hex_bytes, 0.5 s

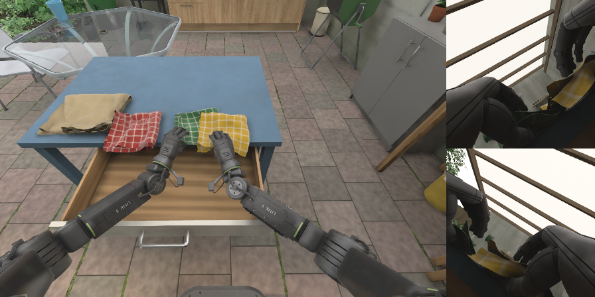R -35 518 466, -34 42 84, -16 -91 39, 26, tips 13 17 104, 17 55 105, 3 56 105, -11 59 102, -24 56 92. L -135 520 488, 34 43 84, -16 91 -39, 23, tips 13 -19 105, 17 -55 105, 4 -55 105, -10 -55 102, -23 -72 93. Base. Head 0 50. Camera 1338, 0 77 64, 100 0 0

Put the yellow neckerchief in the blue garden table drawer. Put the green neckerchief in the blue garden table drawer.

7F67A980581C805808E717F586180180079180280079C8028007858018017998017FC84B809800800800F057F97A7801800872803800864802801859801800800800800800800800800
